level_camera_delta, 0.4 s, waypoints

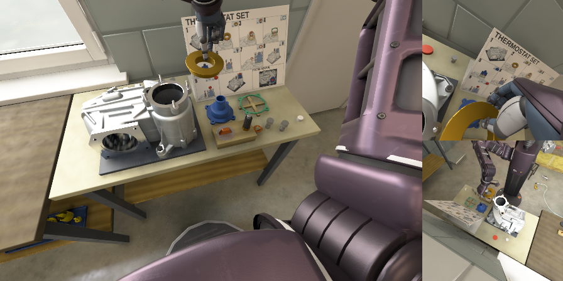R -13 248 440, 0 97 -24, 15 24 96, 11, tips 11 25 104, 22 48 104, 5 50 105, -9 36 47, -18 35 43. Base. Head -20 57. Camera 1223, 0 84 55, 100 0 0

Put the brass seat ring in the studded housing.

R425499470500502499489t507537479i496487494m499477485r500499501l500500500 B500500500
